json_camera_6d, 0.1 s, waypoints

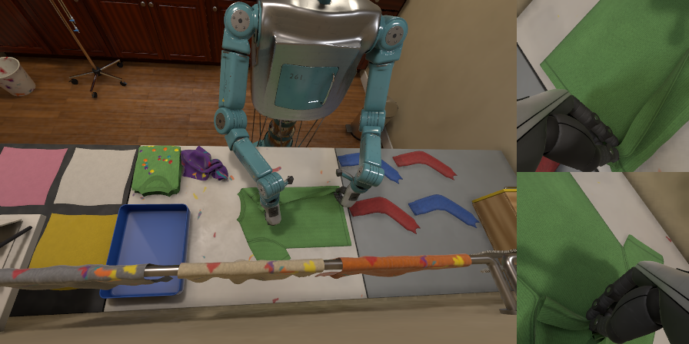R 41 159 906, -19 10 98, 24 97 -5, 0, tips 14 42 124, 24 48 125, 4 52 125. L 336 91 972, -9 -12 99, 2 -99 -11, 0, tips 15 -38 125, 23 -51 126, 4 -50 125. Base. Camera 905, 9 -45 -89
{"right": {"position": [0.041, 0.159, 0.906], "rotation": [0.953, -0.223, 0.203, 0.238, 0.970, -0.053], "gripper": 0.000, "thumb": [0.014, 0.042, 0.124], "index": [0.024, 0.048, 0.125], "middle": [0.004, 0.052, 0.125]}, "left": {"position": [0.336, 0.091, 0.972], "rotation": [-0.995, -0.013, -0.095, 0.024, -0.993, -0.114], "gripper": 0.000, "thumb": [0.015, -0.038, 0.125], "index": [0.023, -0.051, 0.126], "middle": [0.004, -0.050, 0.125]}, "base": [0.000, 0.000, 0.000]}

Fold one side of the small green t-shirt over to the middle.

{"right": {"position": [0.043, 0.162, 0.905], "rotation": [0.953, -0.222, 0.205, 0.239, 0.969, -0.062], "gripper": 0.030, "thumb": [0.016, 0.022, 0.124], "index": [0.020, 0.072, 0.125], "middle": [0.004, 0.069, 0.126]}, "left": {"position": [0.336, 0.094, 0.970], "rotation": [-0.995, -0.013, -0.095, 0.021, -0.997, -0.077], "gripper": 0.030, "thumb": [0.015, -0.023, 0.124], "index": [0.020, -0.071, 0.125], "middle": [0.004, -0.070, 0.125]}, "base": [0.000, 0.000, 0.000]}
